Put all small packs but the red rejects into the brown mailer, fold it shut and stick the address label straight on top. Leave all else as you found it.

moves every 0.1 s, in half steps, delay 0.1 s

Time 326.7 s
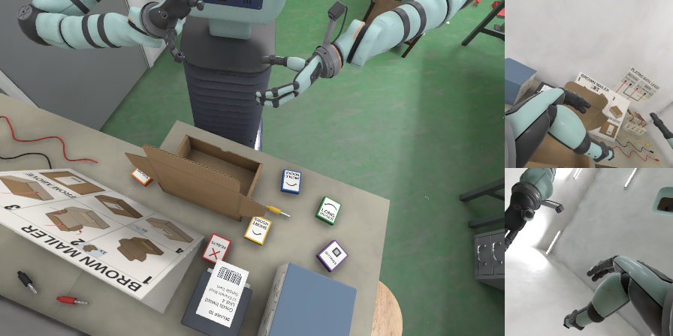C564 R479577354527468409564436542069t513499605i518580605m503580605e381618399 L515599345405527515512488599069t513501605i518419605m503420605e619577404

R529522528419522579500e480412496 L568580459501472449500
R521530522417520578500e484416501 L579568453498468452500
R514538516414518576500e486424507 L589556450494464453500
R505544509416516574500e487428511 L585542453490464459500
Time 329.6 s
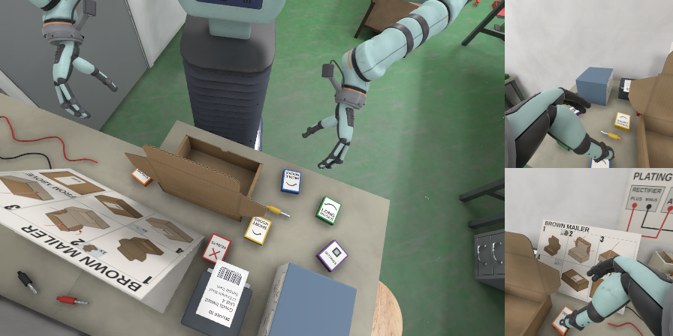C564 R430617342557577470454500411069t513498604i518581605m503580605e365568428 L548626324440576475462500593070t513502604i518419605m503420605e620577405

B496516484
R506494504 L506498504500500500500 B493530471
B491542459
B490550450
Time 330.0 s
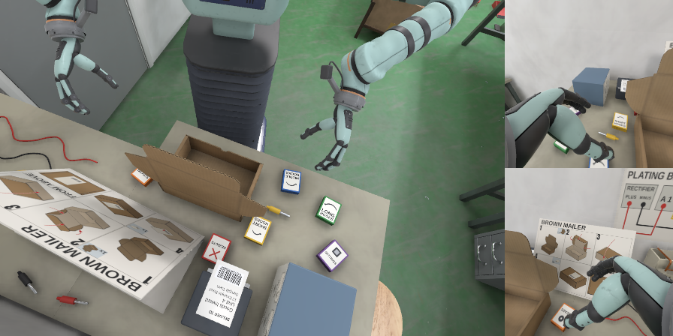C564 R430617346556576468449501414069t513498604i518581605m503580605e371568435 L546626323440577479467500594070t513502604i518419605m503420605e624577401

B489555446
B488556446
B489552449
B491544456
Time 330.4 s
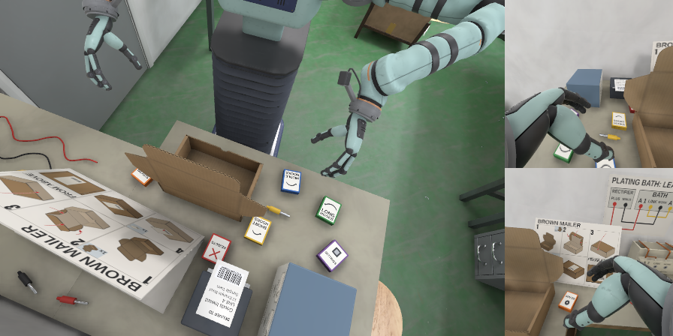C564 R440616361549577459436500423069t513498604i518581605m503580605e393568459 L551626320437576488482500598070t513502604i518419605m503420605e638577383

B493534466
B495521479
hold
hold
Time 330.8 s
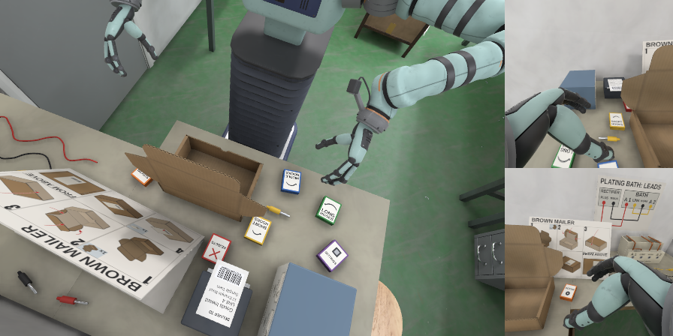C564 R446616369545577454428500430069t513498604i518581605m503580605e409569472 L552626316436576495493500600070t513502604i518419605m503420605e644577370

hold
hold
hold
hold
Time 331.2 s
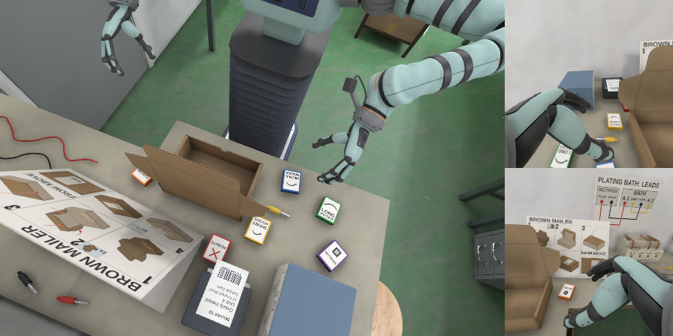C564 R444617370545576454428500430069t513498604i518581605m503580605e409568472 L550626317436577495493500600070t513502604i518419605m503420605e644577371

hold
hold
hold
R491524479501498502500t500496500i500504500m500504500 L496496511502484499500t500499500
